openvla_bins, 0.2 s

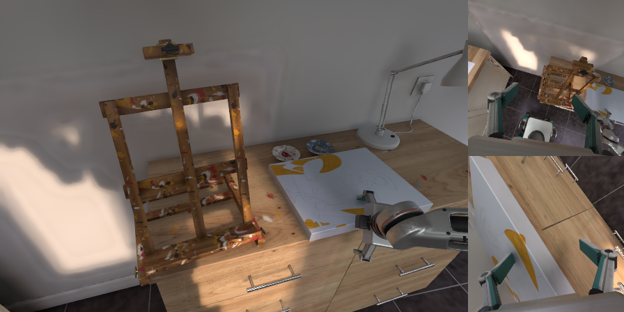R 372 203 746, 14 25 96, -17 96 -23, 143. L -204 -170 248, -18 39 90, 94 -20 27, 122. Camera 602, 0 -80 -60

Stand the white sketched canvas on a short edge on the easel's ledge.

132 135 117 128 130 128 248 128 128 128 128 128 128 216
